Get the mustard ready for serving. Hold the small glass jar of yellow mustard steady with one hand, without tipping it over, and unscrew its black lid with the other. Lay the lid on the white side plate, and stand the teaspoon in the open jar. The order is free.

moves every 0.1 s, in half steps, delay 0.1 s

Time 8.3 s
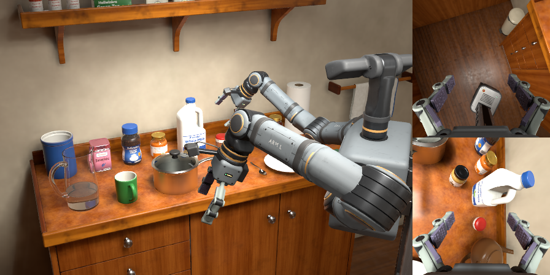C523 R511683719437574524475452584106e599673652 L500649491457590501491494599106e574604425

R441542454455548510500
R445538453458544509500
R448532456464540508500
R454530457467538507500
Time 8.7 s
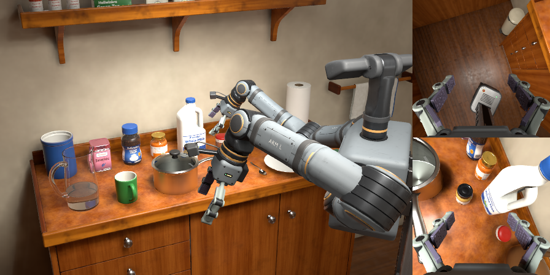C523 R499691710440577521507478597106e591675647 L500649491457590501491494599106e574604425

R459524461471534506500
R465520463476528505500
R470516466480524505500
R475514472482520503500
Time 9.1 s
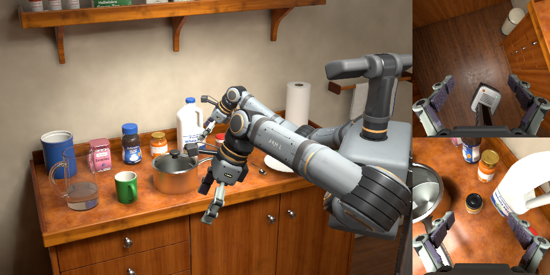C523 R493695704441578520523492597106e586676643 L500649491457590501491494599106e574604425

R483510478487516502500
R488506484489510501500
R495502490
R498500493498502501500
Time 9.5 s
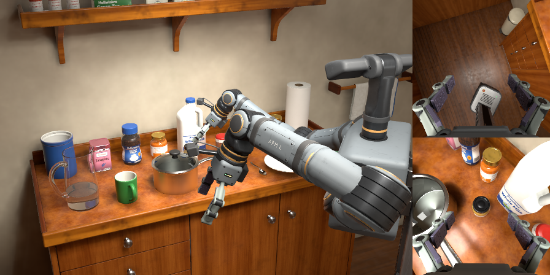C523 R490697701442579519530500595106e583676641 L500649491457590501491494599106e574604425

hold
hold
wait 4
R504496499
hold
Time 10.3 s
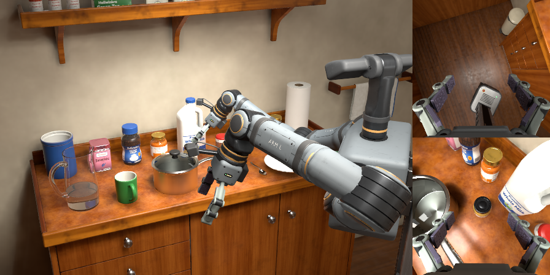C523 R490697701441579519531500595106e583676641 L500649491457590501491494599106e574604425

hold
hold
R498504501
R493514504500500500464
R481530509
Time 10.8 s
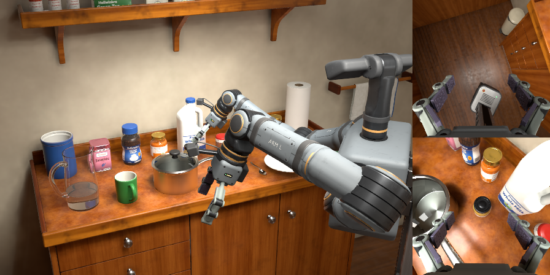C523 R489698701441579519531500595106e583676641 L500649491457590501491494599106e574604425

R474540511
R471542513
R476536510
R484524506
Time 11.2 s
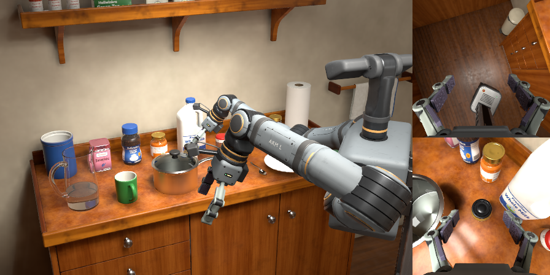C523 R485704703442579518530500595078e578671640 L500649491457590501491494599106e574604425

R493512504
hold
hold
hold
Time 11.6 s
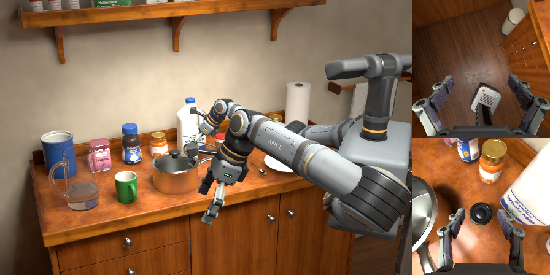C523 R483707704441579519531500595070e577669639 L500649491457590502491494599106e574604425

R503498497500500500460
R501498496500500500460
R502498499500500500460
R502498499500500500460
R502496499500500500460
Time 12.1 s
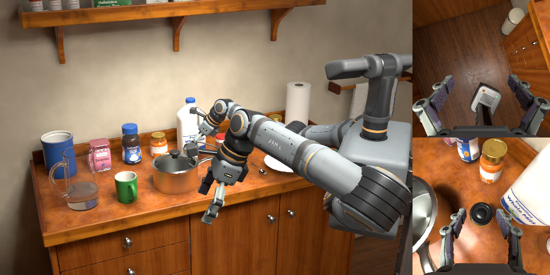C523 R483707704441579519530500595050e577669639 L500649491457590502491494599106e574604425

R502496499500500500460
R502496499500500500490
R502496499500500500490
R502496499500500500490
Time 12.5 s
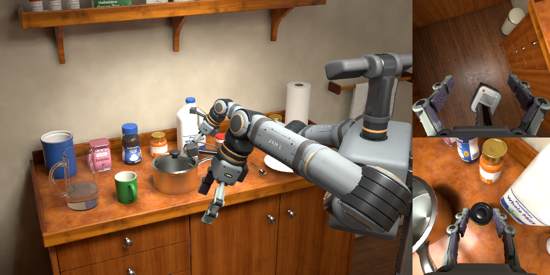C523 R483707704442579519530500595049e577669639 L500649491457590501491494599106e574604425

hold
hold
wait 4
R503496497
hold
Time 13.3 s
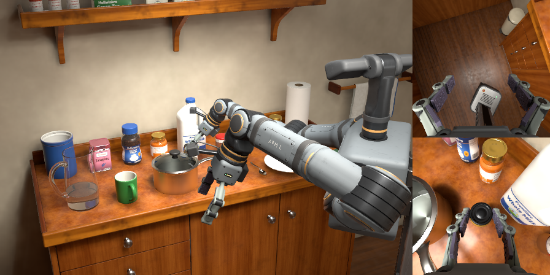C523 R483707704442579519530500595049e577669639 L500649491457590501491494599106e574604425

hold
hold
R503492497 L503496497
R503482497e500486500 L503486497e498486501
R505468497e500472500 L503472497e498472501
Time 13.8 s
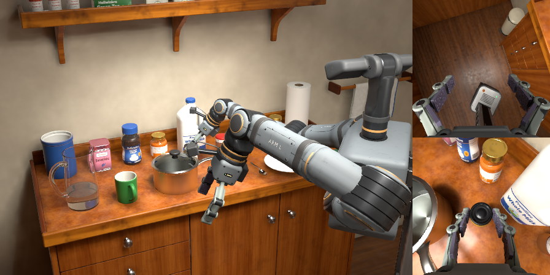C523 R483707704442579519530500595049e577669639 L500648491457590501491494599106e574603425

R504450499e500456500 L503456497e499452502
R505438497e498448499 L503444497e511430512
R505434497e498446499 L503440497e513426514
R505438497e498446499 L503444497e508434509
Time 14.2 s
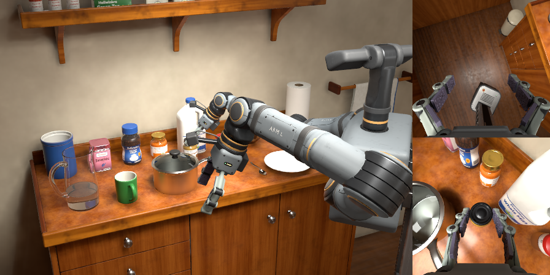C523 R483696704442579519531500595049e577661639 L500638491457590501491494599106e576593426

R504446499e498448499 L504448499e501444504
R502448499e498446499 L503450497e498448501
R501446498e498446499 L501450496e498446501
R503446497e498448499 L503450497e498448501
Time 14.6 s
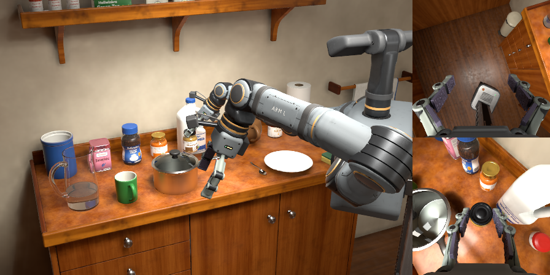C523 R483689704442579519530500595049e577652639 L500630491457590501491494599106e576584426

R503444497e498448499 L503448497e499444504
R505446497e498448499 L505450497e498446501
R502444499e498446499 L503450497e499446504
R503448497e498448499 L503452497e499448504
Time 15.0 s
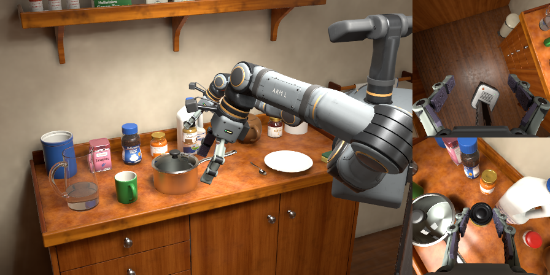C523 R483678704442579519531500595049e577643639 L500620491457590502491494599106e576576426

R503448497e498450499 L503452497e497448503
R503456497e499452498 L503460497e485464494
R505468497e499460498 L503472497e478480489
L503488497e483492493
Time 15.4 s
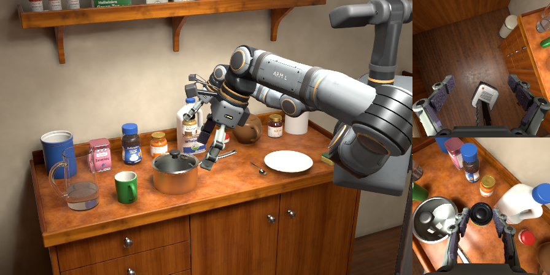C523 R483672704442579519531500595049e577635639 L500614491457590502491494599106e574569425

R503494497
hold
hold
hold
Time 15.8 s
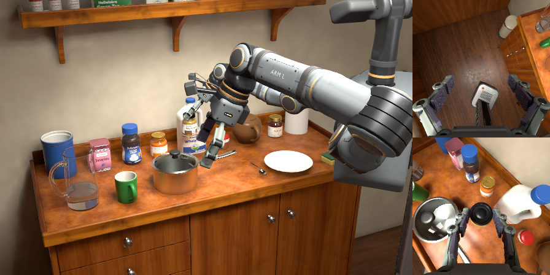C523 R483672704442579518530500595049e577634639 L500614491457590501491494599106e573569425

hold
hold
hold
hold
L501498498504498501500
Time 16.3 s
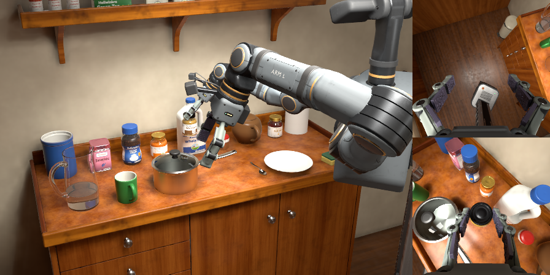C523 R483672704442579519530500595049e577634639 L500614491457590501491494599106e574569425

L498498501508492500500
L493496504517486499500
L485496508524480497500
L482496513533474495500
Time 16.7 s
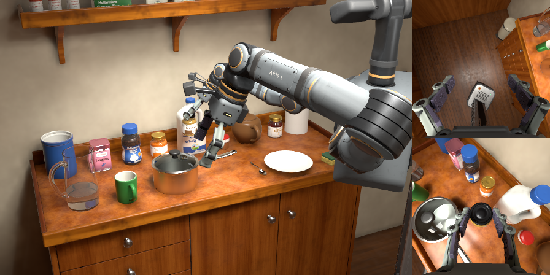C523 R483672704442579518530500595049e577634639 L498613493457590507482484597106e571572424

L475496516542466493500
L470496518548460491500
L465496519554454487500
L461500520560448480500
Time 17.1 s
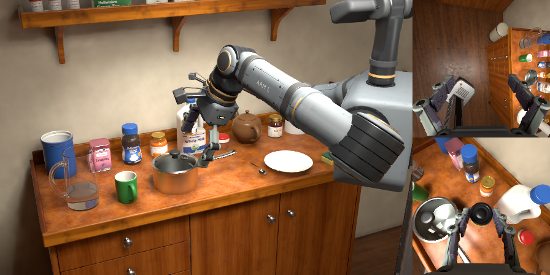C523 R483672704442579518530500595049e577634639 L492613496459589521461462584106e564582420

L458504523564442473500
L455508526569438464500
L450514527571434456500e448590508
L451520532574430446500e442618514
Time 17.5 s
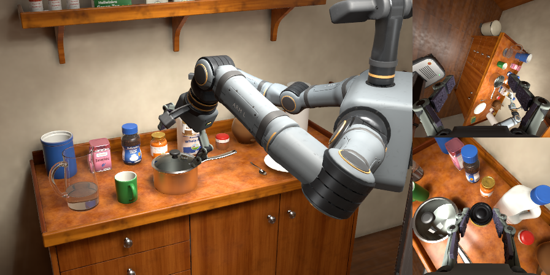C523 R483672704442579519530500595049e577634639 L482615502466582546422448536106e554597420

L449530533577428437500e435630529
L448540537576428426500e443630540
L452550544574430417500e447632553
L456558552570432408500
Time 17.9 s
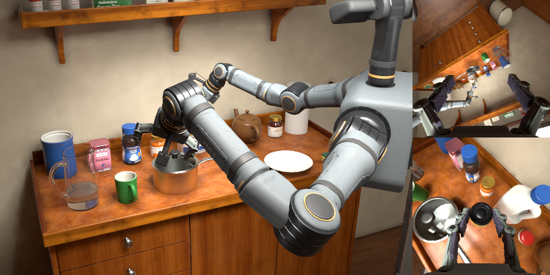C523 R483672704442579519530500595049e577634639 L472622509476568569403488479106e544620426

L461566562567436399500
L467572572563440389500
L476578583559446382500
L483584593552452378500
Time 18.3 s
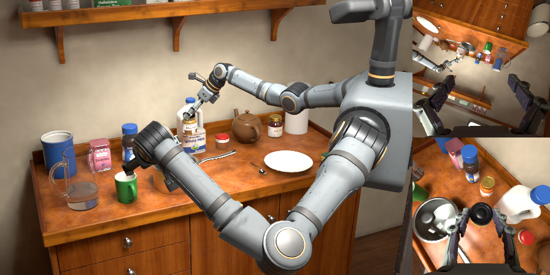C523 R483672704442579519531500595049e577634639 L466636522490549586434562457106e538643440

L493588602547458374500
L495592609543464375500
L494604613540466376500
L492618614535466379500
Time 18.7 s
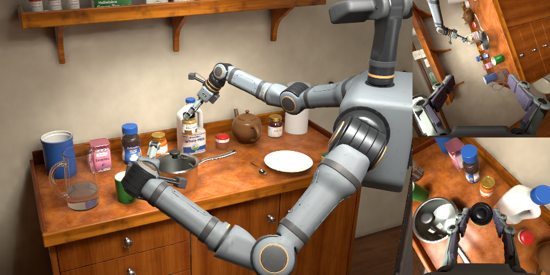C523 R483672704442579519531500595049e577634639 L464653542500528596508596472106e538661461

L495634617528466381500
L505638618523468386500
L522636619519474393500
L539628617516478401500
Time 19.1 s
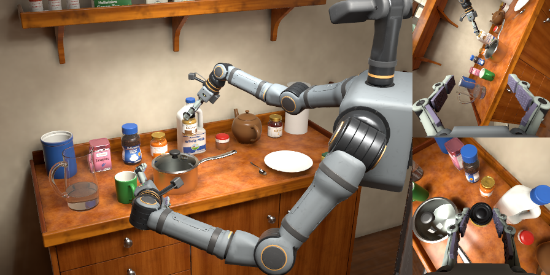C523 R483672704442579519531500595049e577634639 L465678564497514599572569492106e544671481

L552616615512484410500
L560600609509488417500
L563586598507490427500
L561570584503492438500
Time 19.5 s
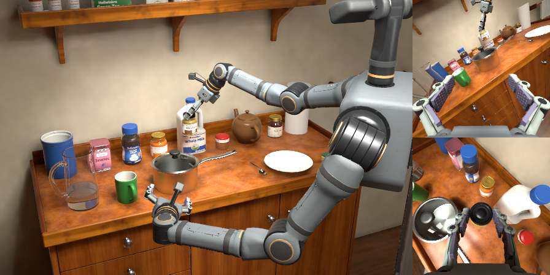C523 R483672705442579518530500595049e577634639 L475696584496509599597525502106e552675497

L555554570502496451500
L547538553503498461500
L535526537502498471500
L522514519501498484500
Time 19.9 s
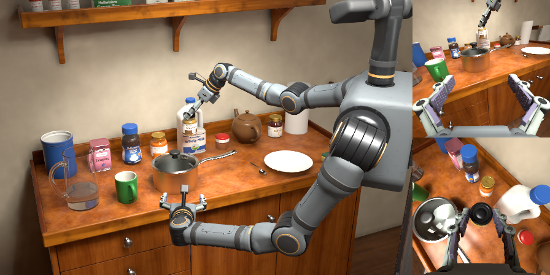C523 R483672705442579518530500595049e577634639 L483703594496508600600501504106e557676504

L510504507500500494500
hold
hold
hold
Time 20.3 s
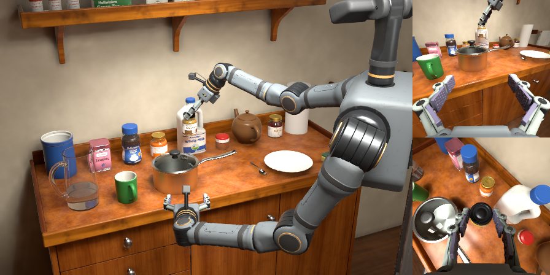C523 R483672705442579518530500595049e577634639 L484704595497509600600500503106e557676505

hold
L502496494
L502494492
hold
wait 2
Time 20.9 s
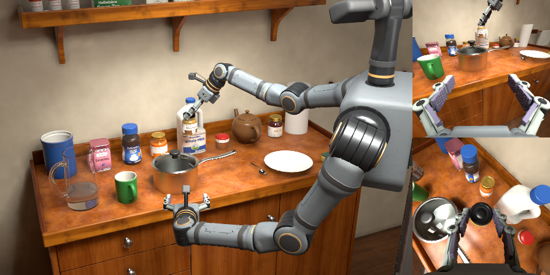C523 R483672705442579518530500595049e577634639 L484704595497509600600500503106e557676505

R497490480 L503496497
R487486465502496501500
R473476434502490501500
R464468410500484500500
R459462390499482502500
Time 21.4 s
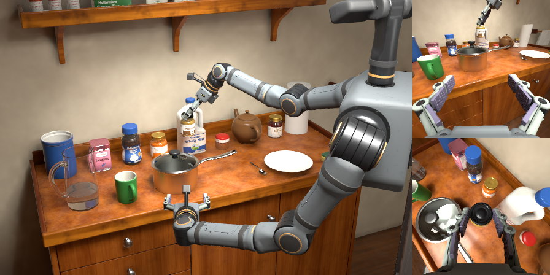C523 R480670698441579517527499596049e576638636 L484703595497509600600500503106e558676505

R460464380499482502500
R465466375499482502500
R470472373500482500500
R475480372500484500500
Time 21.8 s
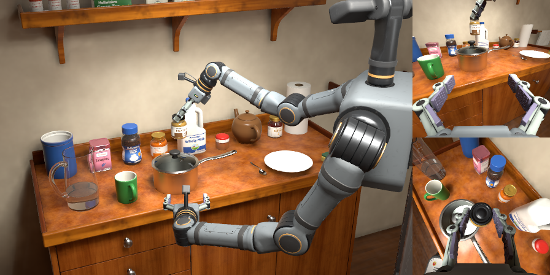C523 R472665678439579511517500599049e573644629 L484703595497509600600500503106e558676505

R482490370500486500500
R488502369498488499500
R494514369498490499500
R501530373499490502500
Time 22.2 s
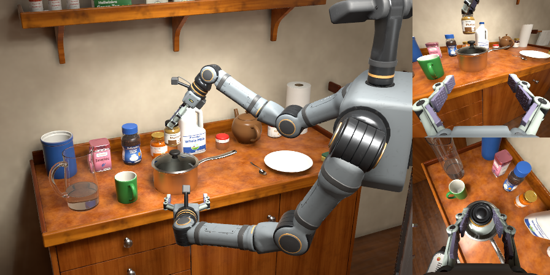C523 R469664655439579506509499600049e571652618 L484703595497509600600500503106e558676505

R509544378499492502500
R518556387499490502500
R527564393498488499500
R539572403498482499500
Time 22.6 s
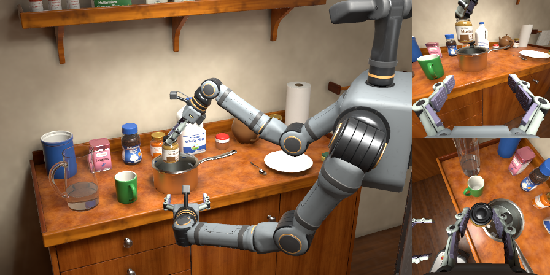C523 R470672634438578503504499600049e575663604 L484703594497509600600500503106e557676505

R548578412500476500500
R558578421500470500500
R560572430500468500500
R553554447500472500500
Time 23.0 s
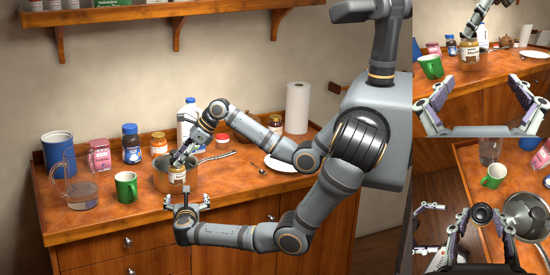C523 R478686619438578494489499599049e586672594 L484703594497509600600500503106e557676505

R540536464500478500500
R522518481500486500500
R510506493
hold
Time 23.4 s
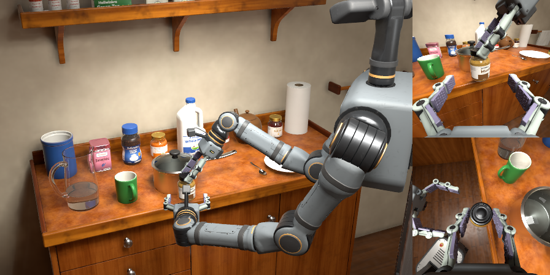C523 R484693613440579486476499597049e591675592 L484703594497509600600500503106e557676505

hold
hold
L504500509
L502502523500500500479
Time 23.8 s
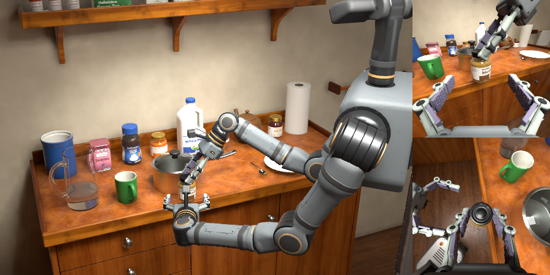C523 R484693613440579486476499597049e591675592 L484704595497509600600500503106e557676505

L501508548
L499512568
L499514575
L499512568
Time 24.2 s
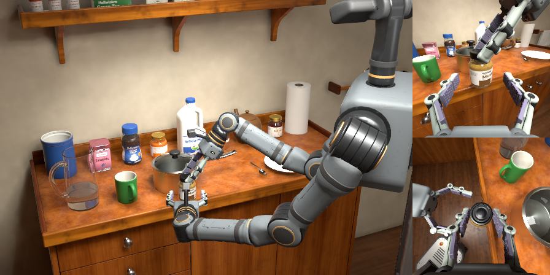C523 R484693613440579486476499597049e591675592 L483706605497508600600500503085e552671512

L501506546
L502502528
hold
L504498501
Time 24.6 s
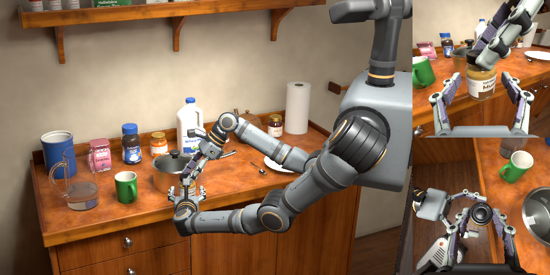C523 R484693613440579486476499597049e591675592 L483707612497508600600500503085e548667517

hold
L502496499500500500460
L502496499500500500460
L502496499500500500460
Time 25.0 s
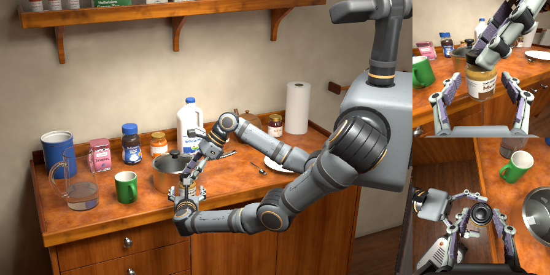C523 R484693613440579486476499597049e591675592 L483707612497509600600500503078e548667517

L503496497500500500460
L503496497500500500460
L503496497500500500460
L505496497500500500490
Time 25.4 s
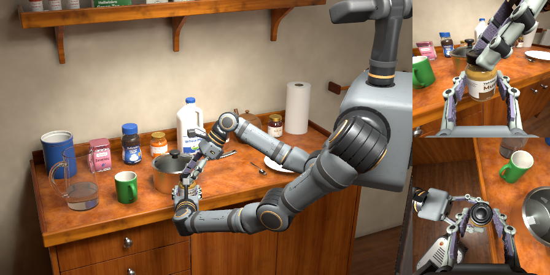C523 R485693613440579486476499597049e590675592 L483707612497509600600500503058e548667517

L505496497500500500490
L505496497500500500490
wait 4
R502498499499500502519
hold
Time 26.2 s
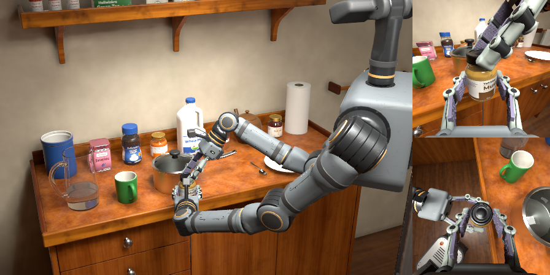C523 R485693613440579486476499597049e591675592 L483707612496509600600500504058e548667517

hold
R501496498500500500500
hold
hold
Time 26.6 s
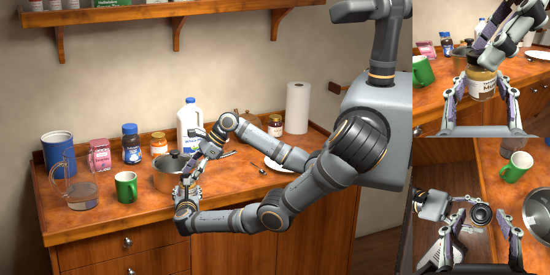C523 R484693613440579486476500597068e590675592 L483708612497509600600500503058e548667517

R503498497501500496500 L501494498
R502498499503500490500
R501496498506500479500
R499498498507500469500
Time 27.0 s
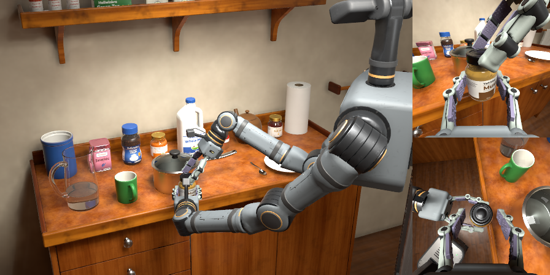C523 R484693613444582487476500597068e588673592 L483707612497509600600500503058e548667517

R497494495509500461500
R497494497510500459500
R497492497512500460500
R499494498512500460500
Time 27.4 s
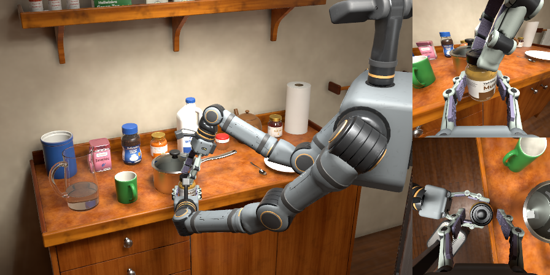C523 R483693613465593492476500597068e576665592 L483707612496509600600500504058e548667517

R501492496510500459500
R501492498510500457500
R501492498509500461500
R501492498509500469500
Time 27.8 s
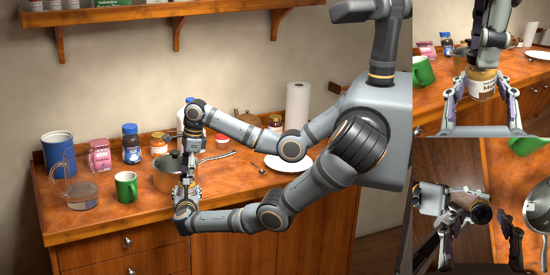C523 R483692613493600498476500597068e565654594 L483707612496509600600500504058e548667517

R502494499506502481500
R502494499503506490500
R504496499501508498500
R504496499500510500500
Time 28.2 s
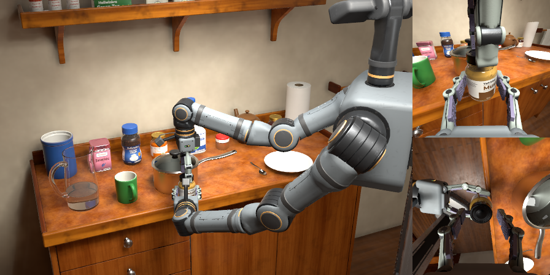C523 R482692613500600500479500598068e561648594 L483707612497509600600500503058e548667517

hold
R502498499
hold
hold
hold
